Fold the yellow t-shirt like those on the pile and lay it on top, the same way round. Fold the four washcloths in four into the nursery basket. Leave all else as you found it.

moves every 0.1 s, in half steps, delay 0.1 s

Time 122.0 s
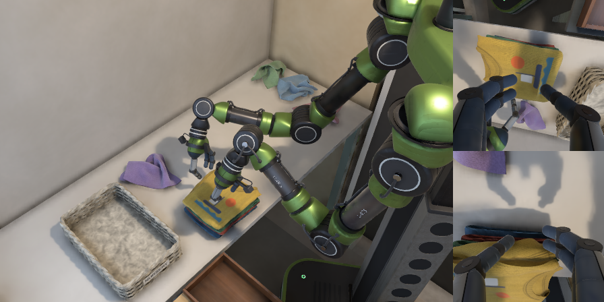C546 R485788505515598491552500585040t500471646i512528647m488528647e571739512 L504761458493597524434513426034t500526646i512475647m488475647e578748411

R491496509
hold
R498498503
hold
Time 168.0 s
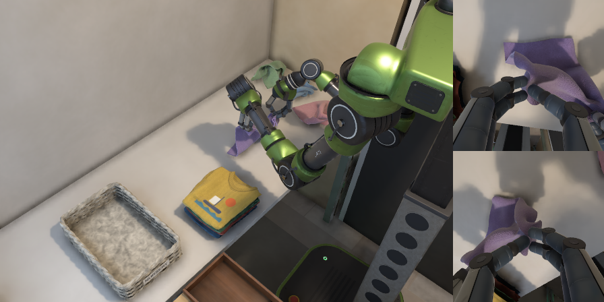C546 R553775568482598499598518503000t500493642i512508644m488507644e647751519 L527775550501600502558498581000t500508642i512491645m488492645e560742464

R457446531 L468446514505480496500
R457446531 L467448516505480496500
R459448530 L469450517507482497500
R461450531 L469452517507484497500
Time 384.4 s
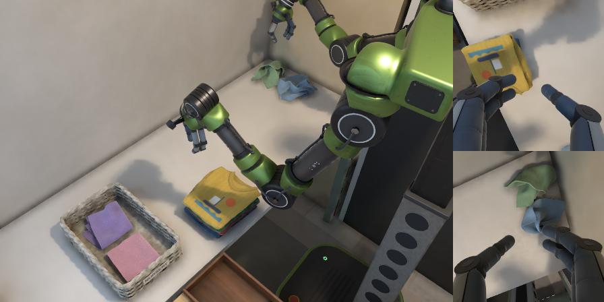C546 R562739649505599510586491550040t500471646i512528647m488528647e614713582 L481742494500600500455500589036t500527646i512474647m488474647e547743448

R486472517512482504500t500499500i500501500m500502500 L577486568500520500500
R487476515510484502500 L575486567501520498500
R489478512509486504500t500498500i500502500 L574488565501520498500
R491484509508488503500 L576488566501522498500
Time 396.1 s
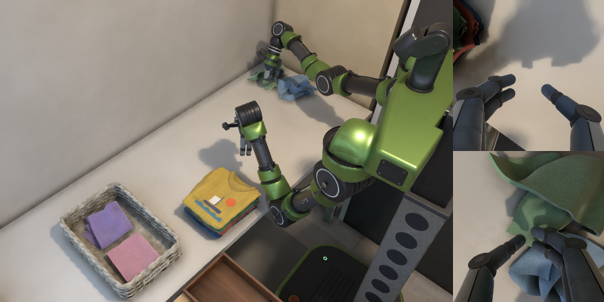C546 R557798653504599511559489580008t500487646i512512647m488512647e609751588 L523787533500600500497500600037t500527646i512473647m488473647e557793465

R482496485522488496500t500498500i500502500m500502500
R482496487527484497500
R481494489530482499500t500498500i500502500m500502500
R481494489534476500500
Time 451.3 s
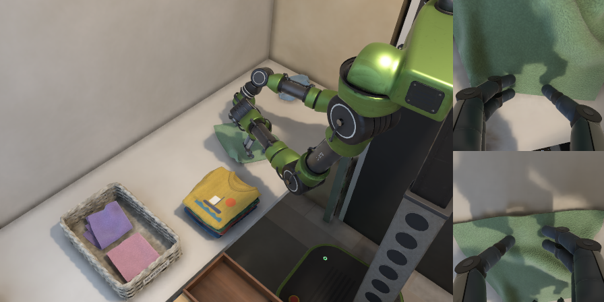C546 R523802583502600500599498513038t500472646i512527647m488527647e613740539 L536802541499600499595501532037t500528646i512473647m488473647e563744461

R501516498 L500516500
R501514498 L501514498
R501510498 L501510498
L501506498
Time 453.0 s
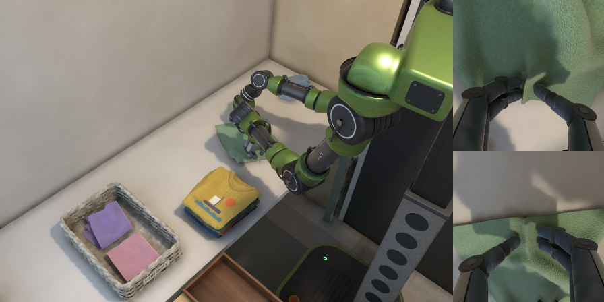C546 R523805583502600500599498513022t500481643i512520645m488520645e613740539 L536805541500600500595501532013t500515642i512484644m488485644e563744461

Rt500503500m500497500 Lt500502501i500499501m500499501
Ri500498500m500498500 Lt500505502i500496502m500496502
Rt500502500i500497500m500498500 Lt500507503i500494502m500494502
Rt500503500i500497500m500497500 Li500496502m500496502
Rt500504500i500496500m500496500 Lt500500501i500500501m500500501
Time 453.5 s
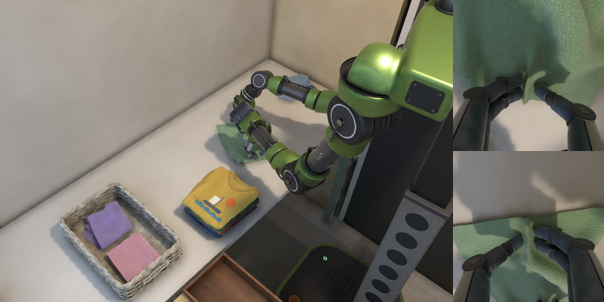C546 R524805583502600500599498513015t500485643i512516645m488517645e613740539 L536805541500600500595501532018t500518644i512483645m488483645e563744461

Lt500494498i500504499m500504499
Rt500500501i500498500m500499500 Lt500491497i500506498m500507498
Lt500491497i500507498m500507498
Rt500498501i500501501m500501501 Lt500492498i500507499m500506499
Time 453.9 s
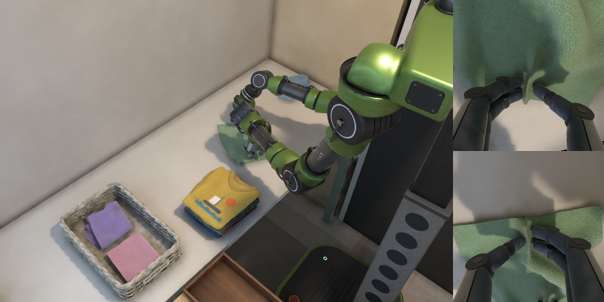C546 R523805583502600500599498513009t500487643i512513645m488514645e613740539 L536805541500600500595501532010t500514643i512486644m488486645e563744461

Rt500496502i500503502m500503502 Lt500493498i500507499m500506499
Rt500495502 Li500506499m500506499
Rt500498502i500501501m500500501 Lt500495499
Rt500503499i500497499m500498499 Lt500496499m500504499
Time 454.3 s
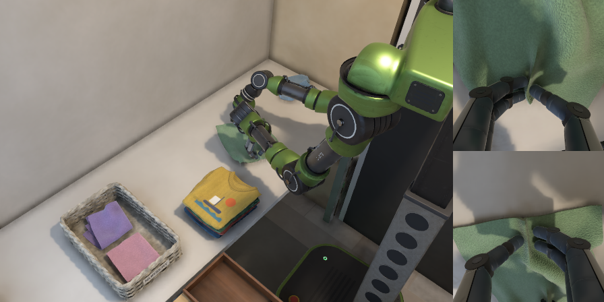C546 R523804583502600500599498513014t500484645i512515646m488515646e613740539 L536805541500600500595501532002t500510642i512490644m488490644e563744461

Rt500509497i500493498m500493498 Lt500497499i500503499m500503499
Rt500511495i500492497m500492497 Lt500498500i500502500m500502500
Rt500509496i500492497m500493497
Rt500508497i500493498m500493498 Lt500494498i500505499m500505499
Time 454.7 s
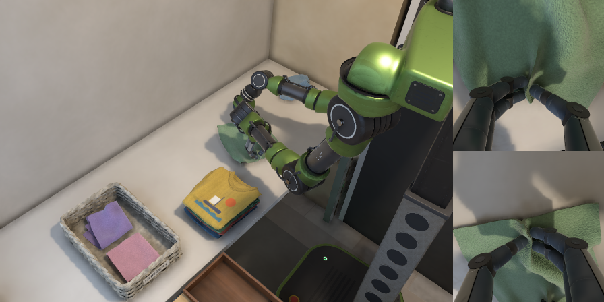C546 R523805583502600500599498513002t500491643i512510645m488510645e613740539 L536805541500600500595501532002t500510643i512490645m488490645e563744461

Rt500508497i500493498m500493498 Lt500492497i500507498m500507498
Rt500513494i500489496m500489496 Lt500489495i500509496m500509496
Rt500516491i500486494m500487494 Lt500487493i500511495m500511495
Rt500518491i500485494m500486494 Lt500483491i500514494m500514493
Rt500520488i500483492m500483492 Lt500480489i500516493m500517492
Rt500522487i500481491m500482491 Lt500477486i500519491m500520490
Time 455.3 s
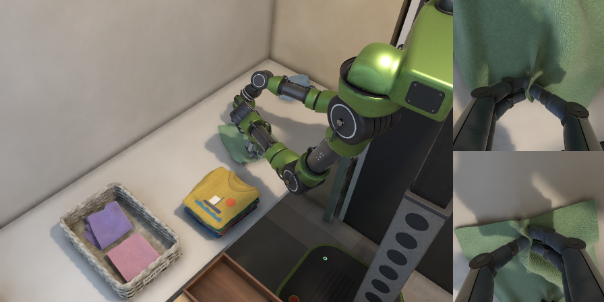C546 R523804583502600500599498513000t500493642i512508645m488508644e613740539 L536805541500600500595501532000t500509643i512492644m488491645e563744461

Rt500523486i500481490m500481491 Lt500476486
Lm500520490
Ri500481490
hold
hold
Lt500476485i500519490
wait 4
R501496498499498502500 L501494498
R500490497499496504500 L500488497500500503500
R498476499498492506500 L498474496498502506500
R496464499499490509500 L495462494496502509500
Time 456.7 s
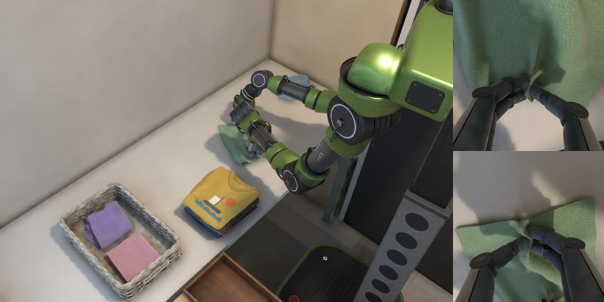C546 R523804583501600500599499514000t500493642i512508644m488508644e613740539 L536804541499600500595501532000t500509642i512493644m488492645e563744461

R493450500498488513500 L493450493496504512500
R491442499497486515500 L491444491495504514500
R490438500496484517500 L490440490497504515500
R489436502496484519500 L488438489494504515500
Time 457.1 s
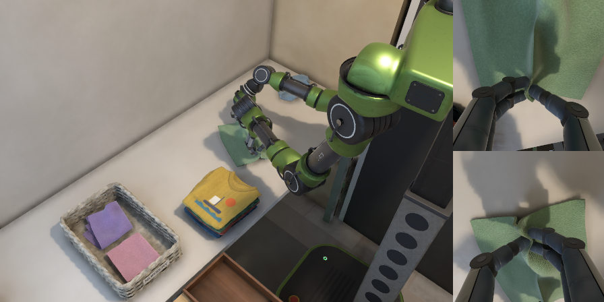C546 R522798583496600499598505519000t500493642i512508644m488507644e614740540 L535798540494600498595506530000t500508642i512493644m488492645e564745460

R487440501496488519500 L486440488496504517500
R484446498496492517500 L485444487495504518500
R481452496496496517500 L479452485497502518500
R473458493497498515500 L471458482499502519500
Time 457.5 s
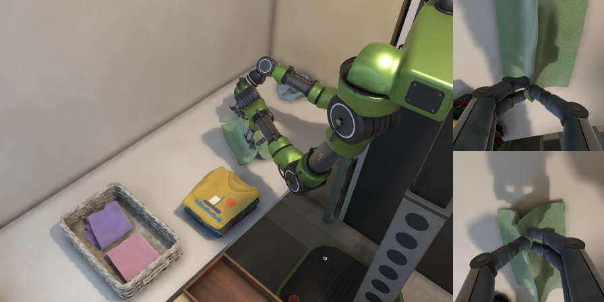C546 R520789583486599496595514526000t500493642i512507644m488507644e615740540 L533789538485599496595515528000t500508642i512493644m488492645e565745460

R464462489497502515500 L457462477499502522500
R453462484497506515500 L445464474503502524500
R443462480497508515500 L433464470504502525500
R438464476497508515500 L425466467506502526500t500477486
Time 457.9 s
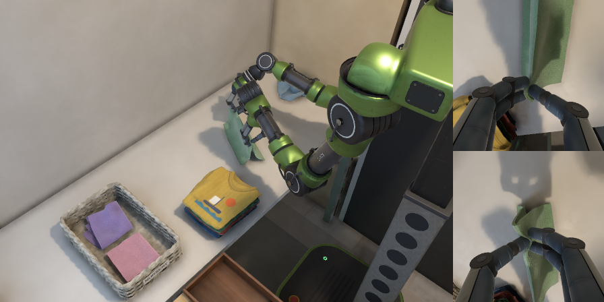C546 R515782582479598494594522526000t500493642i512507644m488507644e614740541 L527782535475597496593525527000t500508642i512493644m488492645e565745459

R435466474497510515500 L421468466505502528500
R435470474497510515500 L421470466506502529500
R438474476495510514500 L426474470506502526500
R446476479496508512500 L435478474506502523500
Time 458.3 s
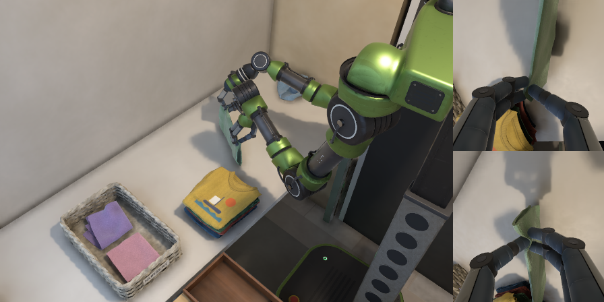C546 R505777578471596494593529521000t500493642i512507644m488507644e611738540 L515777531462592499589537527000t500508642i512493644m488492645e564746457

R458482483496508512500 L449482479503500520500
R470488487499506512500 L463488484501500516500
R483492493
hold
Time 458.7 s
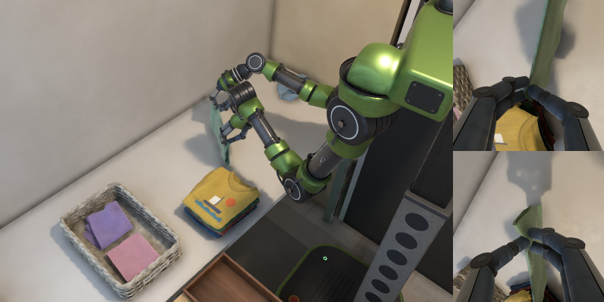C546 R497774575465594493592535516000t500493642i512507644m488507644e608737540 L506774527452588502585546528000t500508642i512493644m488492645e564746455

L498498496500500503500
hold
R501500498 L501500498
hold
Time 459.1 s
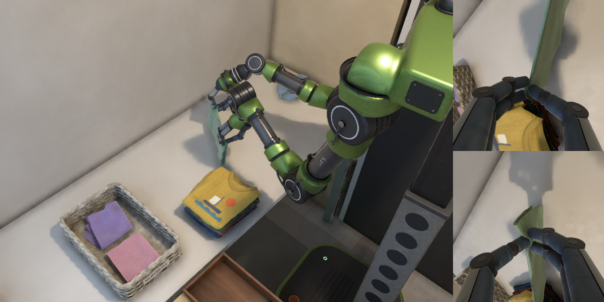C546 R496773575463593494592537515000t500493642i512507644m488507644e608737539 L504774527450587502584548528000t500508642i512493644m488492645e564746454

hold
hold
hold
hold
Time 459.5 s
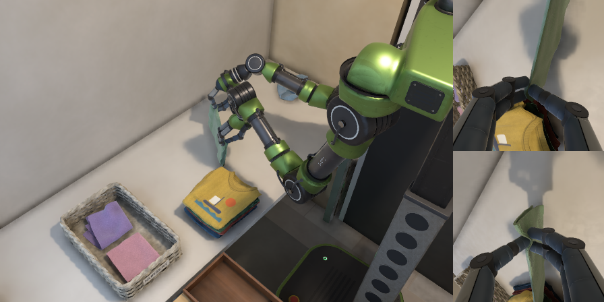C546 R496773575463593494592537515000t500493642i512507644m488507644e608737539 L504774527450587502583548528000t500508642i512493644m488492645e564746454

hold
hold
hold
hold
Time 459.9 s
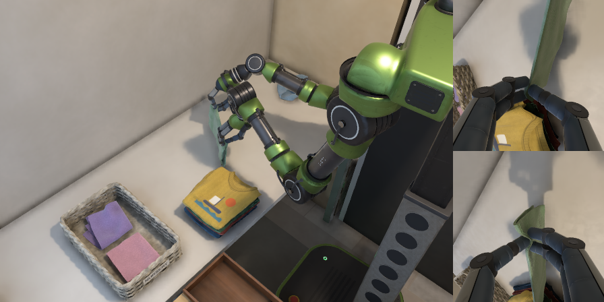C546 R496773575463593494592537515000t500493642i512507644m488507644e608737539 L504774527450587502583548528000t500508642i512493644m488492645e564746454

hold
hold
hold
hold
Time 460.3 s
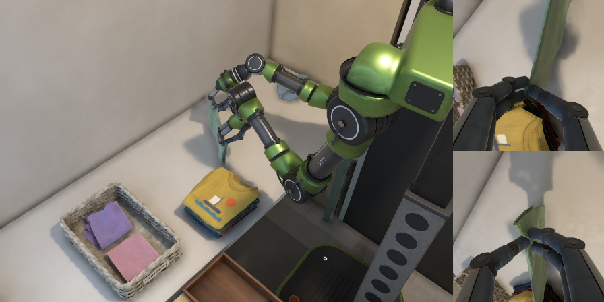C546 R496773575463593494592537515000t500493642i512507644m488507644e608737539 L504774527450587502583548528000t500508642i512493644m488492645e564746454

hold
hold
hold
hold
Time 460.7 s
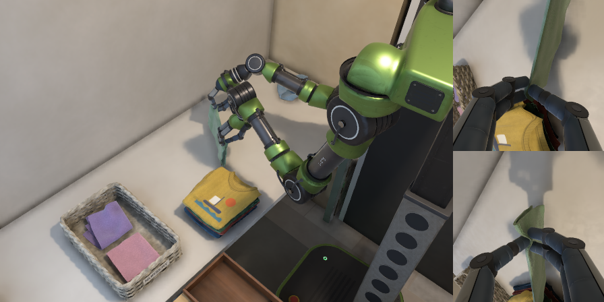C546 R496773575463593494592537515000t500493642i512507644m488507644e608737539 L504774527450587502583548528000t500508642i512493644m488492645e564746454

hold
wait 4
R506504499498500503500 L506504499499502502500
R510508500498500506500 L510510500496504502500
R518518503 L516518502493506500500
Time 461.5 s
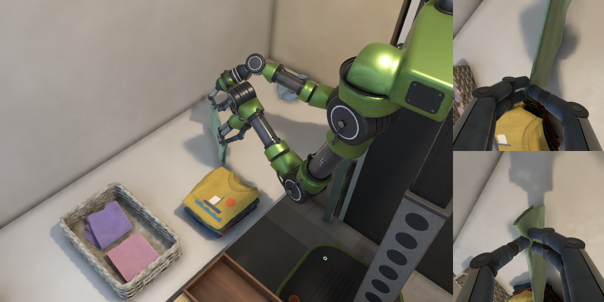C546 R496774575463593493591538515000t500493642i512507644m488507644e608737539 L504774527450586502583548527000t500508642i512493644m488492645e564746454

R525524503500500507500 L522524503490506498500
R531532505500500507500 L529530503488506496500
R535534505500500507500 L534534504487506498500
R538538505498500506500 L537536504487506498500
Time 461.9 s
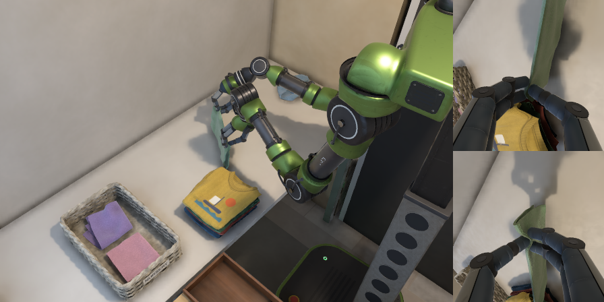C546 R499777576460591493590541515000t500493642i512507644m488507644e611739539 L507777527451587499585548522000t500508642i512493644m488492645e565746455

R538536505498500506500 L538536505490506498500
R538536505498500506500 L537534504493504500500
R535532505 L535532505494502501500
R535530505498500506500 L535532505495502504500
